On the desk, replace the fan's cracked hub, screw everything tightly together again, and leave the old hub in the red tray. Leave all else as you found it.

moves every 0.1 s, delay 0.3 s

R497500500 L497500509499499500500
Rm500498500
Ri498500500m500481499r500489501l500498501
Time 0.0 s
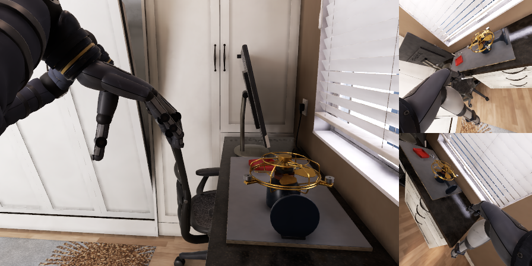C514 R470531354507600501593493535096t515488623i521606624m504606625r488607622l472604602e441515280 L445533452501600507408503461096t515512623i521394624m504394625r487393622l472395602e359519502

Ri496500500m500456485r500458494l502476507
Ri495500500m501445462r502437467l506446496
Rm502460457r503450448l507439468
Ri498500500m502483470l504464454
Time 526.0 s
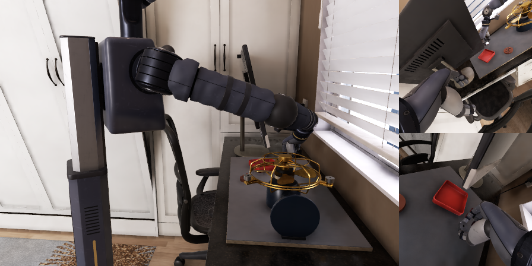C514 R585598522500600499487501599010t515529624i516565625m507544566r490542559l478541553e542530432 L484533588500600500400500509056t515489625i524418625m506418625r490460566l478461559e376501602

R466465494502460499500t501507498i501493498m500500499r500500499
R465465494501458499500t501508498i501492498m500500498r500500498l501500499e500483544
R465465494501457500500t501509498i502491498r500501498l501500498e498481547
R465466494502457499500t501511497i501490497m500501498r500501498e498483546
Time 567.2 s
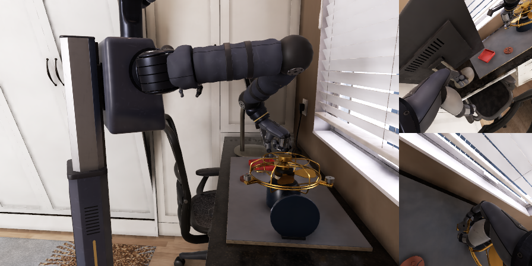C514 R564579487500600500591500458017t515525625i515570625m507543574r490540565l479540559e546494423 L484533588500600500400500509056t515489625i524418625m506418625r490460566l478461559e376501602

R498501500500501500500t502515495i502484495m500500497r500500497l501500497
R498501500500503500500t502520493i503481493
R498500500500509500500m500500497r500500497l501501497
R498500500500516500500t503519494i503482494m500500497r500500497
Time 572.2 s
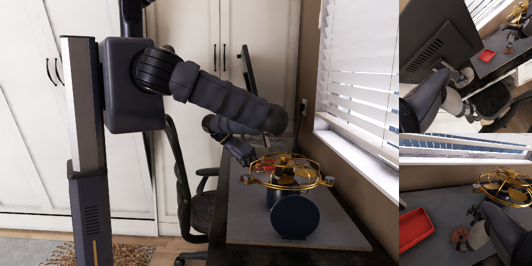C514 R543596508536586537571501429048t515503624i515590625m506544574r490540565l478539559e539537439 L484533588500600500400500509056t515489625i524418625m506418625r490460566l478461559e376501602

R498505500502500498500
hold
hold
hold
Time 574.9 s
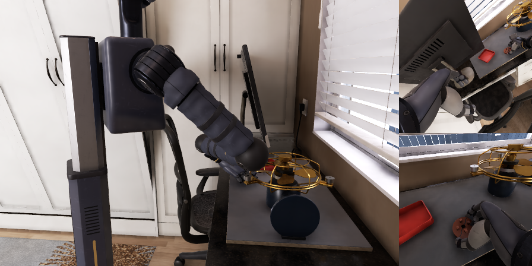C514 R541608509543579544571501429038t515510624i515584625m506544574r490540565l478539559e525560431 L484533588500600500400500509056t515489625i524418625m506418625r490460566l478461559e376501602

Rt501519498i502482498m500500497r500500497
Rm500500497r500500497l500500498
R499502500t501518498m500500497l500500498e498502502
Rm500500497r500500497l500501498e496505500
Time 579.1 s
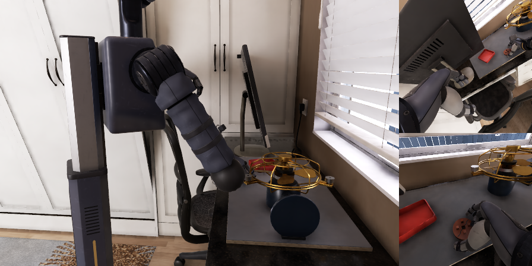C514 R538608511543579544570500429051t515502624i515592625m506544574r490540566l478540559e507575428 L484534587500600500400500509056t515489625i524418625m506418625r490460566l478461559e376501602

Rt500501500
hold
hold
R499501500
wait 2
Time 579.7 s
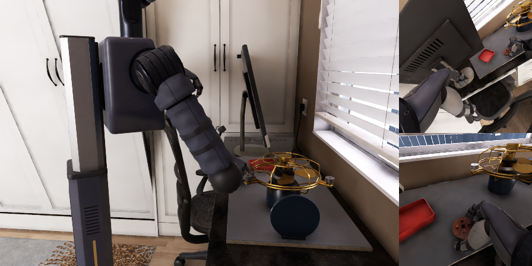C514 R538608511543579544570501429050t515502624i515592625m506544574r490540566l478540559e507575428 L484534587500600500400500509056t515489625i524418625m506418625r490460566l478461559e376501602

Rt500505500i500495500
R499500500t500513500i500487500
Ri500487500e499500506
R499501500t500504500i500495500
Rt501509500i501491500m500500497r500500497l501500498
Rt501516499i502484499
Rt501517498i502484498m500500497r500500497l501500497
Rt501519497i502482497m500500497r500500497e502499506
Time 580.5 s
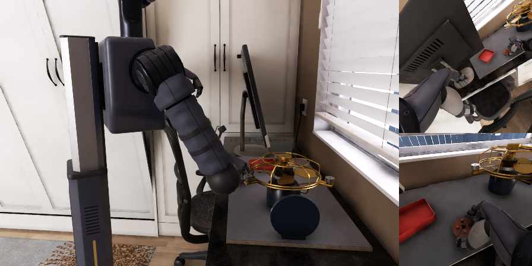C514 R539608511543579544570501429037t515511624i515582625m506544574r490540566l478540559e505576428 L484534587500600500400500509056t515489625i524418625m506418625r490460566l478461559e376501602

R499502500m500500497r500500497l500500498
Ri501483498m500500497r500500497l500500498e497501506
Rm500500497r500500497l500500498
R498502499e497502506
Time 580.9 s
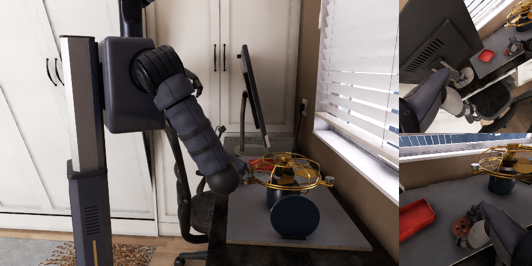C514 R539608511543579544570501429035t515512624i516581625m506544570r490540562l479540556e504576428 L484534587500600500400500509056t515489625i524418625m506418625r490460566l478461559e376501602

Rm500500497r500501497l500501498e496503507
hold
Re498501507
R499499500t500518498m500501498r499501499l500501498e496502508
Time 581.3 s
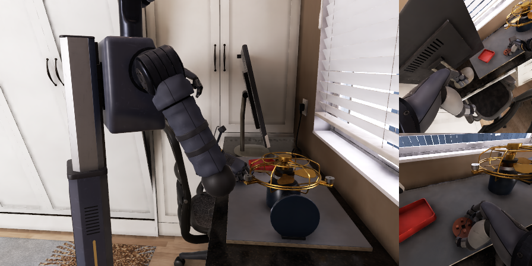C514 R538608511544579544570501429035t516512624i516581625m506544566r491540559l479540554e500578427 L484534587500600500400500509056t515489625i524418625m506418625r490460566l478461559e376501602

R499495499e499501508
R499489500
R498484500r500502499
R498485500
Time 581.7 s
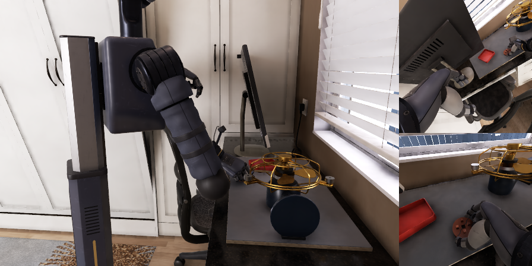C514 R538608511543579544570500429035t515512624i515581625m506544564r490541557l478541552e498580427 L484534587500600500400500509056t515489625i524418625m506418625r490460566l478461559e376501602

R499491500
R499496500
hold
hold
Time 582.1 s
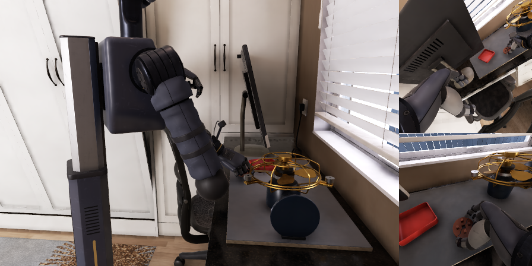C514 R538602511543579544570501429035t515512624i515581625m506545563r490543556l478542551e498580428 L484534587500600500400500509056t515489625i524418625m506418625r490460566l478461559e376501602

hold
R500498501500499499500
R503496504499497500500
R509495509499494500500
R516495515500492500500t502518498
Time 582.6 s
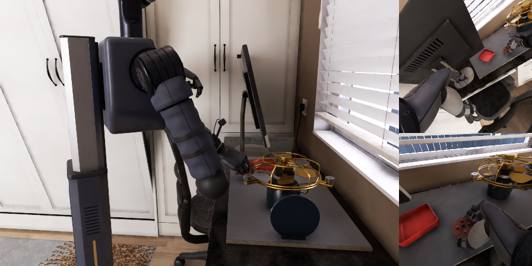C514 R539601511543579544570501429035t515512624i515581625m506545563r490543556l478542551e498580428 L484534587500600500400500509056t515489625i524418625m506418625r490460566l478461559e376501602

R523495522500488500500e525486512
R528495527500485499500e528483513
R530497529500484499500e527482514
R530500529500484500500e525482515
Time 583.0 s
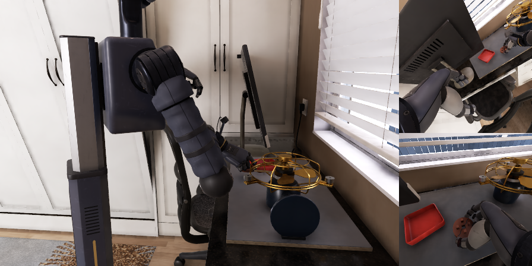C514 R543599516540579547576500435035t515512624i515581625m506545563r490543556l478542551e501578430 L484534587500600500400500509056t515489625i524418625m506418625r490460566l478461559e376501602

R527502526500485500500e522483516
R523504523501487500500e519485516
R518505518501490500500e516486516
R514504513500492500500
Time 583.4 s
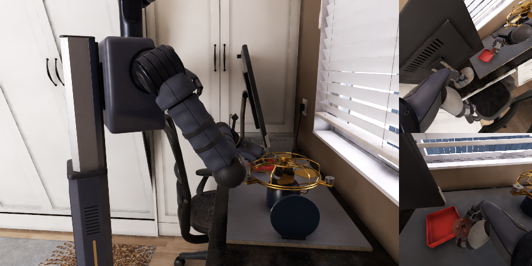C514 R556598529528579554589500454035t515512624i515581625m506545563r490543556l478542551e511572433 L484534587500600500400500509056t515489625i524418625m506418625r490460566l478461559e376501602

R508503509500494500500
R504502505
R501501502500499499500
hold
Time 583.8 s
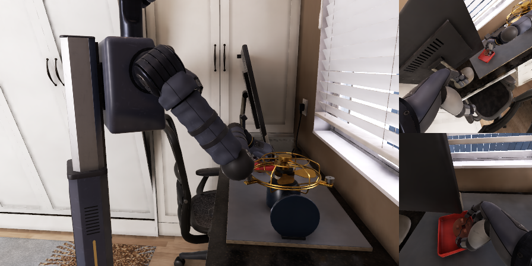C514 R565600538519579558595500469035t515512624i515581625m506545563r490543556l478542551e516568435 L484534587500600500400500509056t515489625i524418625m506418625r490460566l478461559e376501602

hold
hold
hold
hold
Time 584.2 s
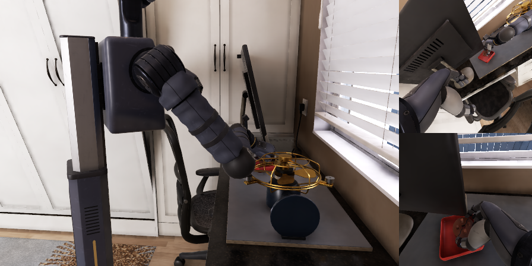C514 R566600539518579559596500471035t515512624i515581625m506545563r490543556l478542551e517567436 L484534587500600500400500509056t515489625i524418625m506418625r490460566l478461559e376501602

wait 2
R499504500t503518498
R499508501
R498513501
R498515500
R498512499
R498508499
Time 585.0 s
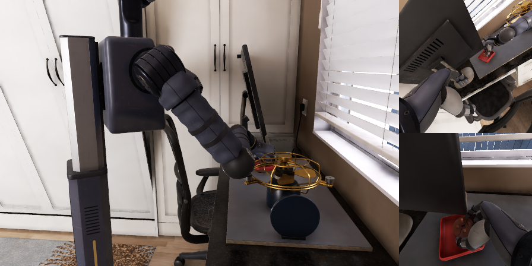C514 R566603540518579559596500471035t516512624i515581625m506545563r490543556l478542551e516568436 L484534587500600500400500509056t515489625i524418625m506418625r490460566l478461559e376501602

R498505499
hold
hold
Rt500518498
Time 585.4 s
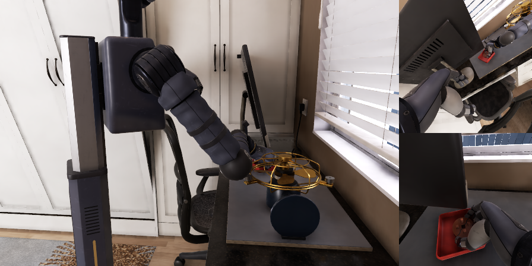C514 R566607540518579559596500471035t516512624i515581625m506545563r490543556l478542551e515569436 L484534587500600500400500509056t515489625i524418625m506418625r490460566l478461559e376501602

Rt500513499i501486499
Rt500504500i500495500
Rt501499500i500501500 L498500501
Rt501498500i500502500
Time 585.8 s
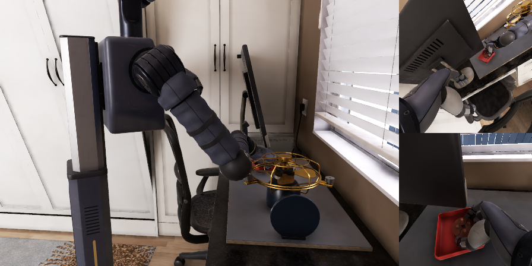C514 R566607539518579559596500471035t516512624i515581625m506545563r490543556l478542551e514569436 L484534587500600500400500509056t515489625i524418625m506418625r490460566l478461559e376501602

Rt500497500i500503500
Rt500496500i500504500
Ri500504500m500499505r500498505l500499504
Rt499498500i500502500m500498507l500499503
Rm500498507r500498509l501498505
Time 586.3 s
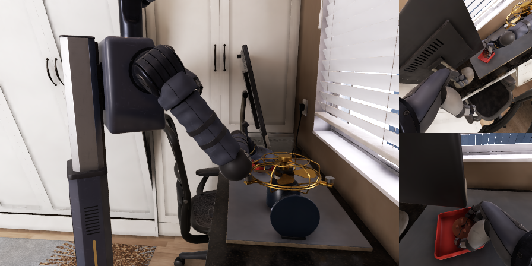C514 R566607540518579559596500471040t516509625i515584626m506545563r490543556l478542551e514569436 L484534587500600500400500509056t515489625i524418625m506418625r490460566l478461559e376501602

Rm500500506r500499508l500500503
R499501501m500501504r500500508l500500503
R499497501m500501503r500500507l500500503
R499492500r500500507l500500502
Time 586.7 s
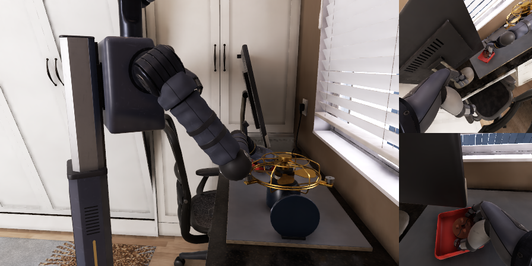C514 R566607540518579559596500471043t516507625i515587626m506542570r490541562l478540555e514569436 L484534587500600500400500509056t515489625i524418625m506418625r490460566l478461559e376501602

R499484498500499500500r500499503e511490508
R497477493499498500500r500500497l501499501e514488504
R494475484496496501500e515487495
R491475475494493501500r500500496
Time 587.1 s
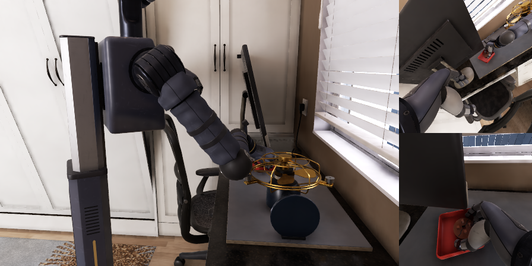C514 R566605540518579559596500471044t515506625i515587626m506544574r490540570l478540558e515569437 L484534587500600500400500509056t515489625i524418625m506418625r490460566l478461559e376501602

R490472467492491502500
R488468462491490502500
R486466460490490501500e520477474
R485466460490489501500
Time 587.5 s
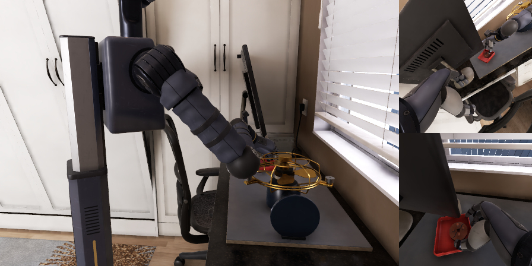C514 R564595533513582556597500477044t515506625i515587626m506544574r490540567l479539559e520565430 L484534587500600500400500509056t515489625i524418625m506418625r490460566l478461559e376501602

R486465460490489501500
R487465460490489501500
R491464461489488500500
R496463461489488500500
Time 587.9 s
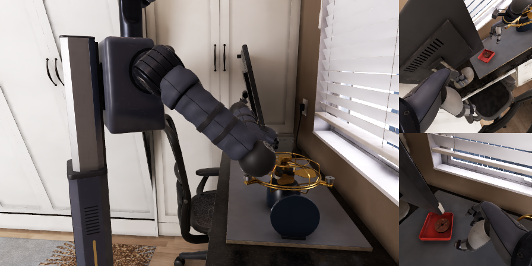C514 R559580516504589545600500492044t515506625i515587626m506544574r490540566l479539559e526557415 L484534587500600500400500509056t515489625i524418625m506418625r490460566l478461559e376501602

R501462463489488499500e513465481
R506461465488488499500
R509460465488488498500
R509460467489488498500
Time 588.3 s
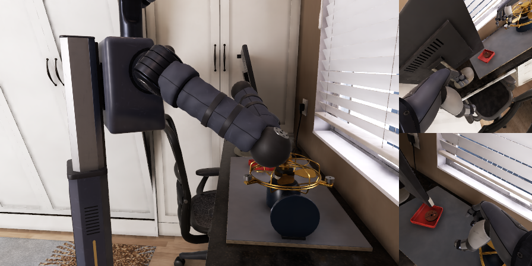C514 R555563496497596529599500512044t515506625i515587626m506544574r490540566l479539559e531541398 L484534587500600500400500509056t515489625i524418625m506418625r490460566l478461559e376501602

R509463469490489498500
R508467472491490498500
R506474477493491498500
R504480482495493498500
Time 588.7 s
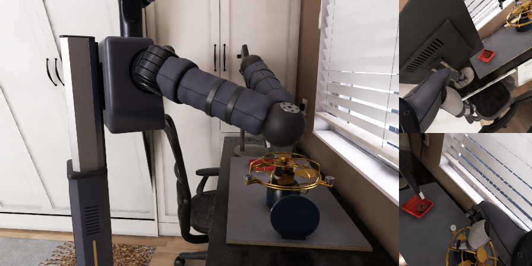C514 R559547482497599513596500528044t515506625i515587626m506544574r490540566l479539559e533530391 L484534587500600500400500509056t515489625i524418625m506418625r490460566l478461559e376501602

R502486488497496498500
R500492493498498499500
R499496497
hold
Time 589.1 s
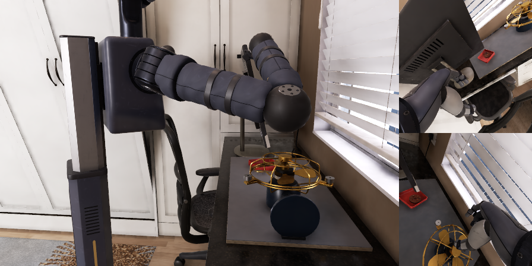C514 R563536472499600502591500540044t515506625i515587626m506544574r490540566l479539559e532521385 L484534587500600500400500509056t515489625i524418625m506418625r490460566l478461559e376501602

hold
hold
hold
hold
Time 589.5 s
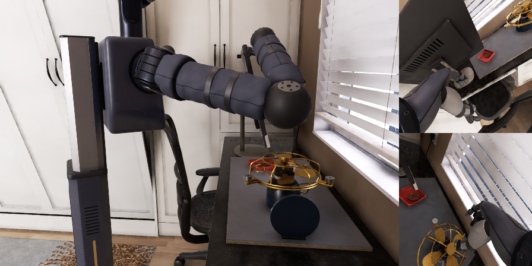C514 R563533470500600500591500542044t515506625i515587626m506544574r490540566l479539559e532520384 L484534587500600500400500509056t515489625i524418625m506418625r490460566l478461559e376501602

hold
hold
hold
hold
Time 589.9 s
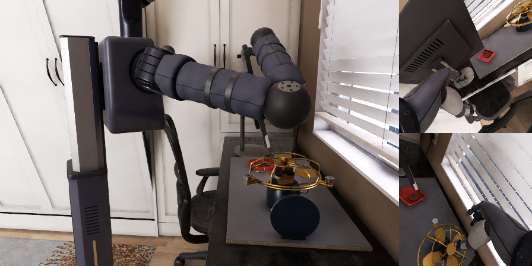C514 R563533470500600500591500542044t515506625i515587626m506544574r490540566l479539559e532520384 L484534587500600500400500509056t515489625i524418625m506418625r490460566l478461559e376501602

hold
hold
hold
hold
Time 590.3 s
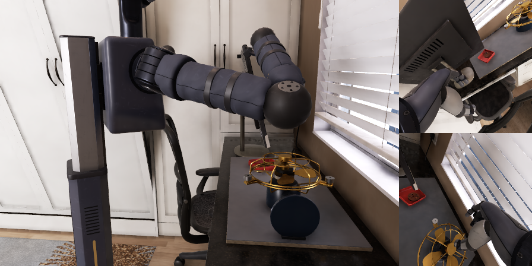C514 R563533470500600500591500542044t515506625i515587626m506544574r490540566l479539559e532520384 L484534587500600500400500509056t515489625i524418625m506418625r490460566l478461559e376501602

done
